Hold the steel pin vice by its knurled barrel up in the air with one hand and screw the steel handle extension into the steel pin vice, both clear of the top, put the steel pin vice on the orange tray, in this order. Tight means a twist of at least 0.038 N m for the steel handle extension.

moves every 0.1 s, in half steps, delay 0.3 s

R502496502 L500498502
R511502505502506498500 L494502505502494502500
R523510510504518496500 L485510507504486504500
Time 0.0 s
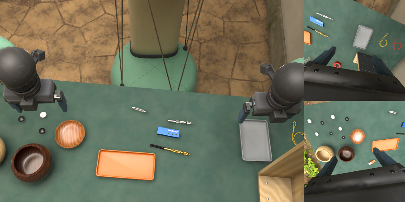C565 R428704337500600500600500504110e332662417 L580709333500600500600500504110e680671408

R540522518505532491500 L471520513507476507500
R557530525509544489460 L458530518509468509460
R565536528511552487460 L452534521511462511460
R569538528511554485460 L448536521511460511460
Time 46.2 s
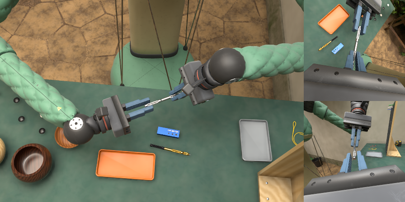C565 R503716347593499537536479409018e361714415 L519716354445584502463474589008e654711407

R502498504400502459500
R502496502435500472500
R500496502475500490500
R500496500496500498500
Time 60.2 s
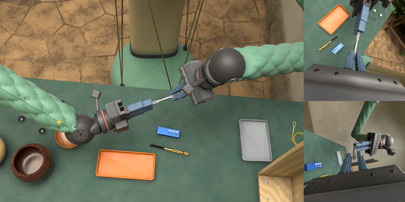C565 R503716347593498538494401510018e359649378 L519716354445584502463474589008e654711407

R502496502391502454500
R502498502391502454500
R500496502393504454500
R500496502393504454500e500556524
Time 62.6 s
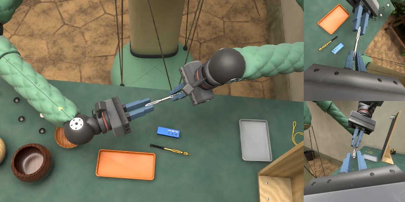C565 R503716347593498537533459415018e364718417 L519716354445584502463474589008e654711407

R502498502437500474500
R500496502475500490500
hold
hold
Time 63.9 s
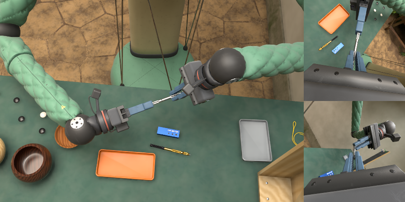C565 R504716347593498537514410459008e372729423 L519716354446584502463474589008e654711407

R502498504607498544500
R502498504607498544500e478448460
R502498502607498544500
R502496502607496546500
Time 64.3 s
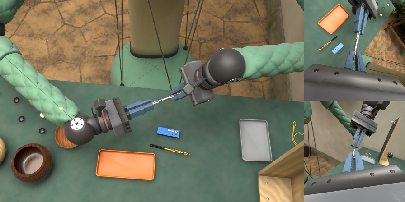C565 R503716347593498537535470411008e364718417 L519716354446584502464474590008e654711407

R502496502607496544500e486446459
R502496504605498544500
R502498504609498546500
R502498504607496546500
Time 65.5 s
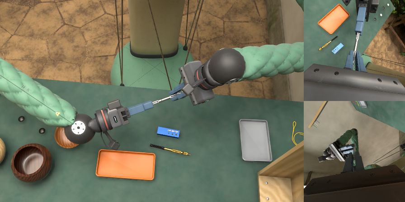C565 R504716347593498537480581555008e353684398 L519716354446584502464474590008e654711407

R502496504607496544500
R502496504607496544500
R502496502605498544500e518446460
R502498502607498544500
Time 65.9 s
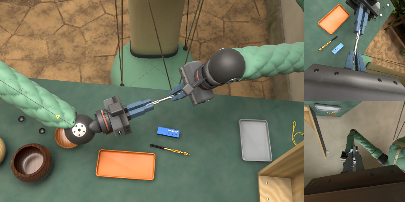C565 R504716347593498537463510592008e353673391 L519716354446584502463474589008e654711407

R502498502607498544500
R502498502607498544500
R502496502605496544500e528446459
R502496502609496544500
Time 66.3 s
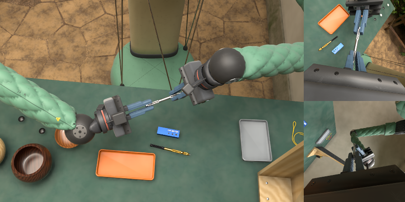C565 R504716347593498537471434569008e355661385 L519716354446584502464474590008e654711407

R502496502605498544500e534440459
R502498504607498544500
R502496504600498541510
R502498502567498528500
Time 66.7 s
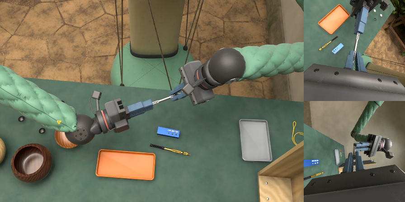C565 R504716347593498537497400500008e358650378 L519716353445584502463474589008e654711407

R500496502
hold
R500498504500500500500
hold
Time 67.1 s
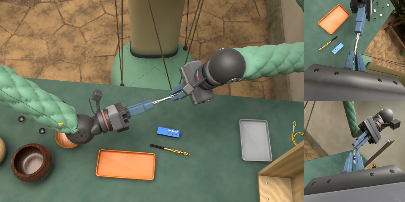C565 R504716347593498537522424439009e364639372 L519716354445584502464474590008e654711407

hold
hold
hold
R500498502456500482500
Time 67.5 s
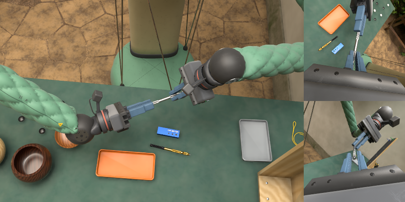C565 R504716347593498537523426437018e364638372 L519716354445584502463474589008e654711407

R500498502414502464500e486554517
R500498502393504456500
R500496502393504456500
R500498502394502458500
R500498502394502458500
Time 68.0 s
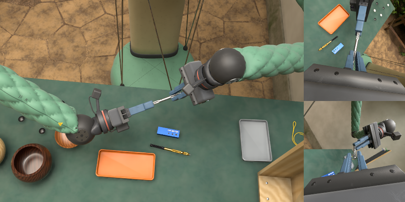C565 R504716347593497537509405471018e362643374 L519716354445584502463474589008e654711407

R502496502395502456500
R500498502393504456500e492560525
R502498502393504456500
R500496502391502456500
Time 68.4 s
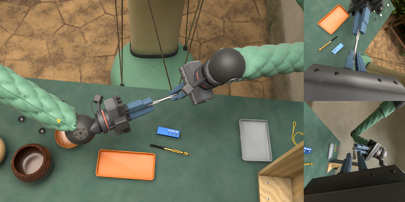C565 R504716347593498538479414546018e356655381 L519716354445584502463474589008e654711407

R500496504393502456500
R500498502393504456500
R502498502393504456500e504558524
R502498502395502456500
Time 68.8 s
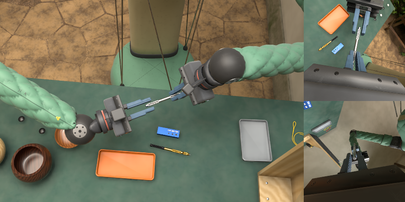C565 R503716347593498538463480591018e354667388 L519716354445584502463474589008e654711407

R502498504393502456500
R502498504393502456500
R502496502393504456500e512554523
R502496502395504456500
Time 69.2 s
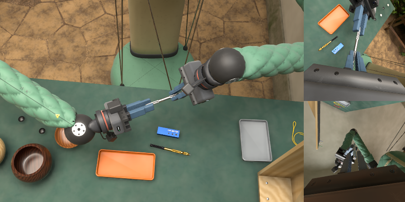C565 R503716347593498538471560575018e353679394 L519716354445584502463474589008e654711407

R502498502393502456500
R502498502393502456500
R502498502393502456500e518556524
R502498502391504456500
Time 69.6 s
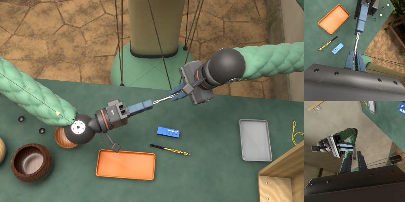C565 R504716348593498537498599510018e353689401 L519716354445584502464474590008e654711407

R502496502391504454500
R500498504393502456500e527560526
R502498504393502456500
R502496502393502456500
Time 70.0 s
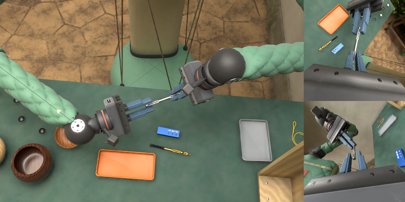C565 R504716347593498537526574438018e356701407 L519716354445584502464474589008e654711407

R502498502391502454500e537560527
R502498502391502454500
R502496502393502456500
R502498504393502456500e542556524
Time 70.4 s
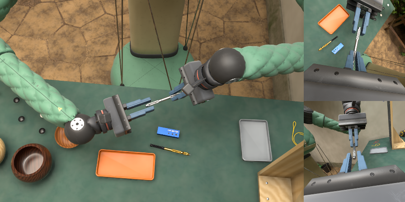C565 R504716347593498537537499407018e361713414 L519716354445584502463474589008e654711407

R502496504391502456500
R502498502400502459500
R502498502437502474500
R500498502475500488500
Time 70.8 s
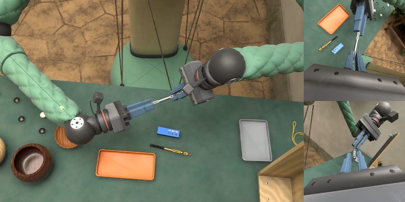C565 R504716348593498537523425438018e368724420 L519716354445584502463474589008e654711407

hold
hold
R500498502500500500488
hold
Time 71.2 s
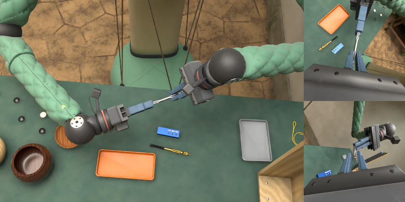C565 R504716347593498537509405471018e373731425 L519716354445584502464474590008e654711407

hold
hold
R502496502508500503500
R502496502544500518497
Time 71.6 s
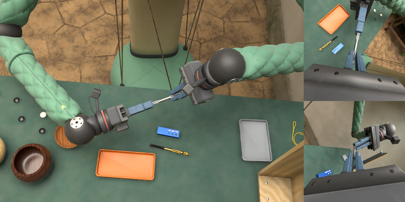C565 R504716347593498537509405471008e373731424 L519716354445584502463474589008e654711407

R502496502582498534500e471458469
R500498502602498543500
R500498504607498544500
R500498504607498544500e468446461
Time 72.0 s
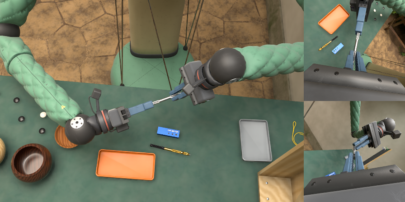C565 R504716347593497537517414452008e372730424 L519716354445584502464474590008e654711407

R502496502607496546500
R502496502609496546500
R502496504607498544500
R500498504607498544500e480446464
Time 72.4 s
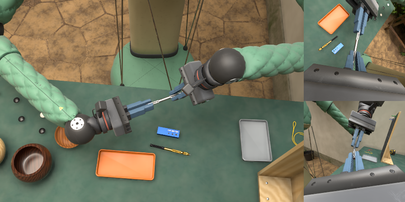C565 R504716347593498537536479409008e364718417 L519716354446584502464474590008e654711407

R500498504607498544500
R502498502607498544500
R502498502607496546500
R502496502607496546500e494446460
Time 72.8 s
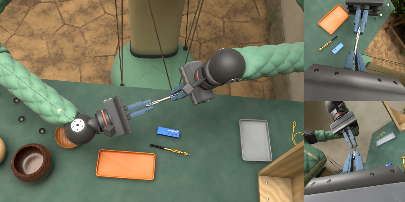C565 R504716348593497537532558425008e358707410 L519716354446584502464474589008e654711407

R502496502607498544500
R502496504607498544500
R500498504607496544500e500448460
R500496502609496546500
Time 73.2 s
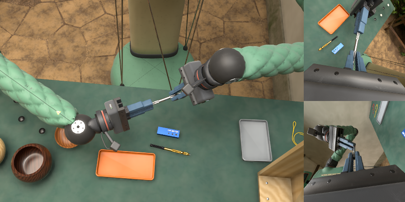C565 R504716347593498537506599492008e355695404 L519716353446584502463474589008e654711407

R502498502605496544500
R502496502607496544500
R502496504607498544500e508448461
R502496502607498544500
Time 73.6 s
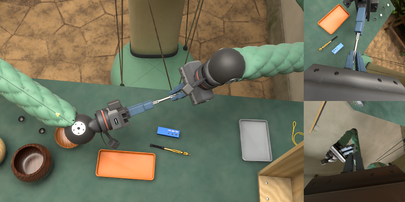C565 R503716347593498537477574563008e353684397 L518716354445584502463474589008e654711407

R502498502607496544500
R502498502607496544500
R502496502607498544500
R500496502609498544500e520444460
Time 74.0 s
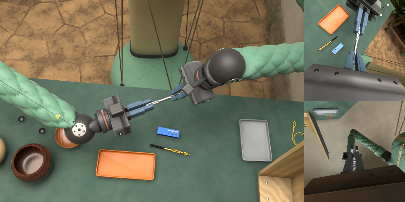C565 R504716347593498537463501593008e353673391 L519716353445584502463474589008e654711407

R500496504609498544500
R502498502607496546500
R502498502609496546500
R502496502609496544500
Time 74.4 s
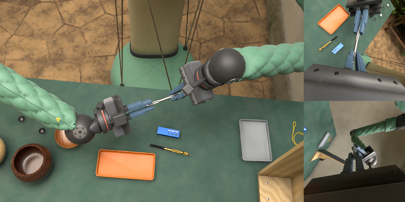C565 R504716347593497537473426562008e354662385 L519716354445584502463474589008e654711407

R502498504607498544500
R502498504607496544500
R502496504600496543500e542444458
R502496502565498528500
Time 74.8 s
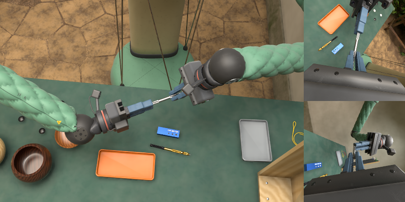C565 R504716347593497537501400490008e358650378 L519716354445584502464474589008e654711407

hold
R500498502504500502500
hold
hold
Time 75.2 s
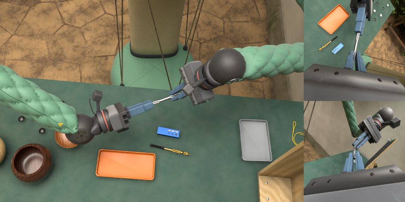C565 R504716347593498537523425438008e364639372 L519716353445584502464474589008e654711407

R500498502500500500522
hold
hold
hold
hold
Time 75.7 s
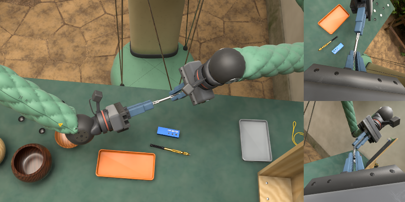C565 R504716347593498537523425438008e364638372 L519716354445584502463474589008e654711407

hold
R498496502498500498500
R484498496490500497500
R465498487481500494500
R439498476471502487500
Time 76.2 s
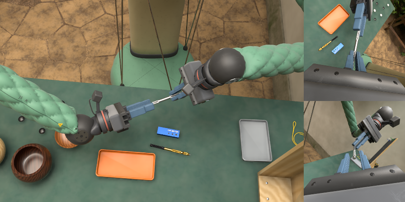C565 R503716347593498537523425438030e364638372 L519716354445584502463474589008e654711407

R421500469460502484500e469512529 L498498500
R410500466456500482500 L491506491498504500500
R410498464454500482500 L482516478496508500500
R414500466456500482500 L468534455492514501500
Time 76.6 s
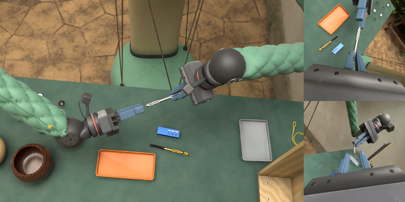C565 R494716344593498537517415450030e360639376 L519716354445584502464474590008e654711407

R423500471460500484500 L452548436488520499500
R442500477471500487500 L442558423486524499500
R462498485481500492500 L440560421484526500500
R485496495489500495500 L440562417482526500500
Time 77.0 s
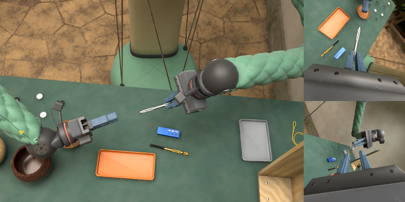C565 R476717336593498538506402480030e351641384 L513721347445584503471478593008e650713404

L442562419482526500500
L442566421484526500500
L447568427486524499500
L454572438488520499500
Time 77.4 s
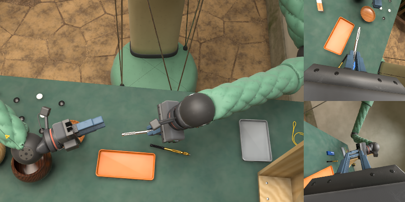C565 R469717333593497538500400493030e348643388 L500734330447585504488488599008e636715394

R500498502 L463566451488514499500
L477550470492508501500
R502496504 L489530485494506501500
L497512494
